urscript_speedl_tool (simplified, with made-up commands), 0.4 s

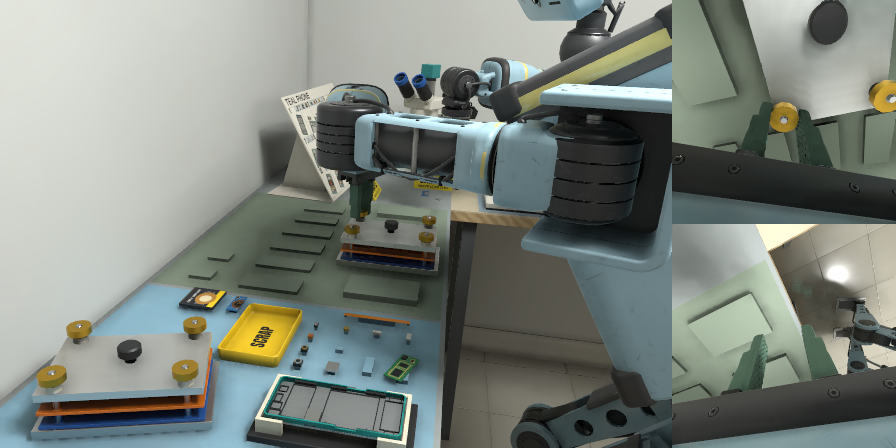R 287 337 1301, 0 100 0, 92 0 -40, 38. L 65 379 1112, 0 100 0, -61 0 -79, 27. Base. Camera 1221, 1 35 94, 100 -3 0

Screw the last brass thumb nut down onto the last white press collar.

right: speedl(in_tool([0.000, 0.000, 0.000, 0.00, 0.00, 0.00]), a=5)
right: rq_move(167)
left: speedl(in_tool([0.001, 0.001, 0.000, 0.01, 0.00, 1.95]), a=5)
left: rq_move(211)
set_base([0.000, 0.000, 0.000])
